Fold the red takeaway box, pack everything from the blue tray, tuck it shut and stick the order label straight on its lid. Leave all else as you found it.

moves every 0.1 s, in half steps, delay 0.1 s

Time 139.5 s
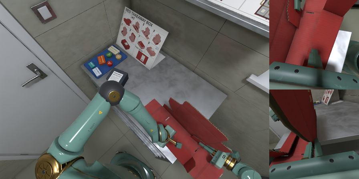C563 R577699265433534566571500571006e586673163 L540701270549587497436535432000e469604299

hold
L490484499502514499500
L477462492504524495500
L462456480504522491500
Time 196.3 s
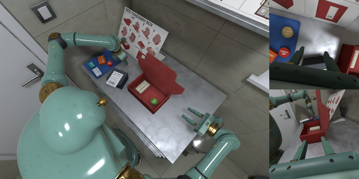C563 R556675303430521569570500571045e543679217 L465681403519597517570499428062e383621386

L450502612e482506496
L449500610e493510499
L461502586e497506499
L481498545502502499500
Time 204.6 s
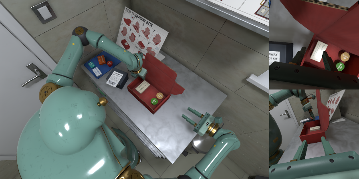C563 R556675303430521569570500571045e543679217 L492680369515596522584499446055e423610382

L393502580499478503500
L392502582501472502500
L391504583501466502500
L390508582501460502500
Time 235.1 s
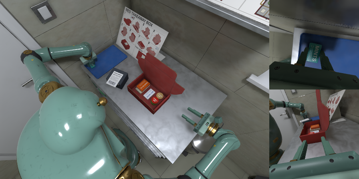C563 R556675303430521569570500571045e543679217 L397704413484597520578500563037e346631367

L500424500e491504489
L501406497e492504490
L511408491498506501500
L541426475498520501500
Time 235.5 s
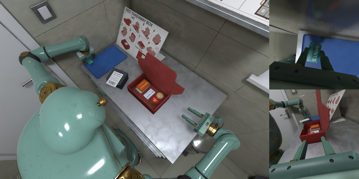C563 R556675303430521569570500571045e543679217 L397688413485597520578499563037e344632365

L571450459499534503500
L593472444501544502500
L602490437500548500500
L606500435499550498500
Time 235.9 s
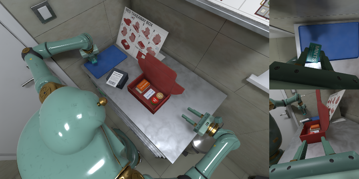C563 R556675303430521569570500571045e543679217 L412679404489596524591500541037e349628369

L607500434497552499500
L607500434497552499500e574466543
L607500434499550498500e582462541
L607498434499550498500
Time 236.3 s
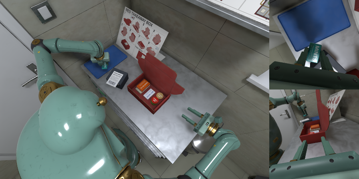C563 R556675303430521569570500571045e543678217 L435679391498597526600501505037e362623378

L606500432499552498500
L607500434499550498500
L608500431499548498500
L608500431499542498500
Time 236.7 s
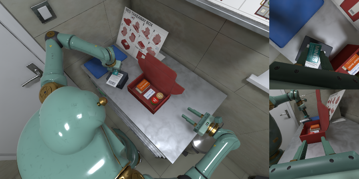C563 R556675303430521569570500571045e543679217 L457679378507597525595501470037e383617385

L607502434499534498500
L607502434499528498500
L607502434498526496500
L607502434499526498500
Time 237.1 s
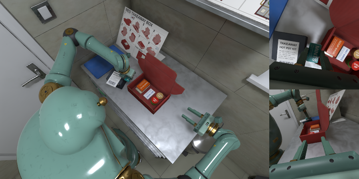C563 R556675303430521569570500571045e543679217 L479680364512597523586501448037e408614386

L607502434499524498500
L607504434499524498500
L600510438499524498500
L579532452501518497500
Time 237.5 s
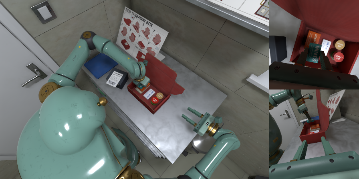C563 R556675303430521569570500571045e543679217 L502681351516597519575501434037e431615380

L552558466500512496500
L525574484
L507576496499502498500
L499562503
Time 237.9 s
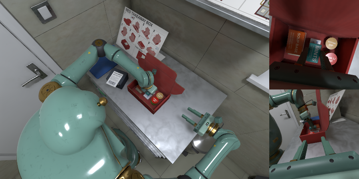C563 R556675303430521569570500571045e543679217 L511693345518597518570500429037e443623375

L498542501
L499520498
hold
hold
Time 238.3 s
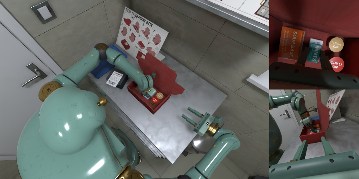C563 R556675303430521569570500571045e543679217 L511700345518597518570500429037e443629374

L498500501500500500510
L498500501500500500508
hold
hold
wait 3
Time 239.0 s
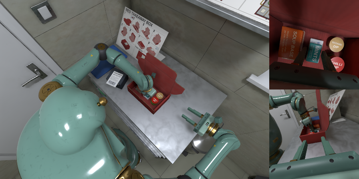C563 R556675303430521569570500571045e543679217 L511700346518597518570500429045e443629374

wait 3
L500496500
R497488499e510476485 L500488500e499488498
R497474499e517446472 L499474498e497474495
R499458498502500499500e517424472 L499460498e492460490
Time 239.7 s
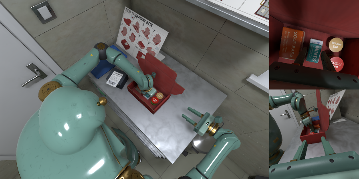C563 R556674303430521568570500571045e544677216 L511699346518597518570500429045e443628374

R498446496e513420479 L498448496e491450489
R499440498e512420484 L497440499e491444489
R500446500e507430492 L499446498e492448490
R500454500e503440496 L500454500502500499500e492456490
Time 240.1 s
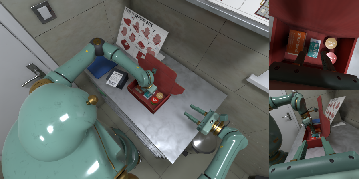C563 R556663303430521569570499571045e547661211 L511688345518597518570500429045e442618372

R497458499e499446498 L500460500e492460490
R499456498e499444498 L500456500e492456490
R500454500e500442500 L499454498e492456490
R500454500e500444500 L500454500e493456492
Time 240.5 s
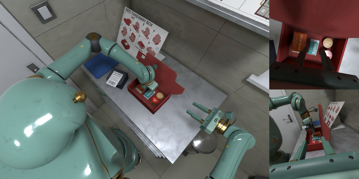C563 R556654303430521568570499571045e547649210 L511679345519596519570500429045e441609370

R500460500e498450501 L498460501e493460492
R500458500e498450501 L498460501e493462492
R500464500e496450502 L500464500498500501500e493466492
R500472500500500500500e496456505 L500472500e496472493
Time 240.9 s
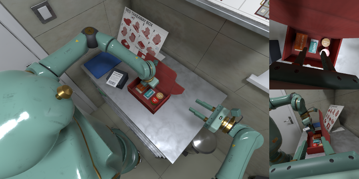C563 R556645303430521569570499571045e547638211 L511670346518596519570500429045e439601368

Re497476504
hold
hold
hold
